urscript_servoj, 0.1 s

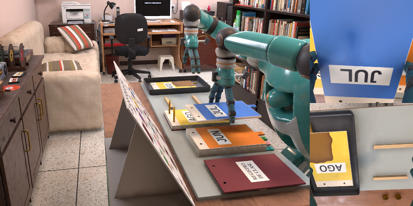R joints 116 100 -59 121 117 -104 -31, 394 -311 140, -1 0 -100, 10 100 -1, 126, tips 0 -91 135, 12 90 136, -12 91 136. L joints 133 63 -79 113 -68 90 163, 439 97 95, 0 0 -100, 10 99 0, 126, tips 0 81 142, 12 -81 142, -12 -81 143. Torso joints 358. Base. Camera 932 1011 488, -26 -90 -34, -96 27 0
servoj([2.0326, 1.7440, -1.0239, 2.1095, 2.0345, -1.8170, -0.5405]) # right
rq_move(0) # right
set_thumb([0.000, -0.091, 0.135]) # right
set_index([0.012, 0.090, 0.136]) # right
set_middle([-0.012, 0.091, 0.136]) # right
servoj([2.3170, 1.1025, -1.3852, 1.9711, -1.1936, 1.5728, 2.8489]) # left
rq_move(0) # left
set_thumb([0.000, 0.081, 0.142]) # left
set_index([0.012, -0.081, 0.142]) # left
set_middle([-0.012, -0.081, 0.143]) # left
set_torso([0.358])
set_base([0.000, 0.000, 0.0000])

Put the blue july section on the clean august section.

servoj([2.0325, 1.7449, -1.0237, 2.1099, 2.0348, -1.8164, -0.5411]) # right
servoj([2.3512, 0.9723, -1.3744, 1.9411, -1.1800, 1.5604, 2.9554]) # left
set_thumb([0.000, 0.075, 0.144]) # left
set_index([0.012, -0.075, 0.145]) # left
set_middle([-0.012, -0.076, 0.145]) # left
set_base([0.000, 0.000, 0.0001])
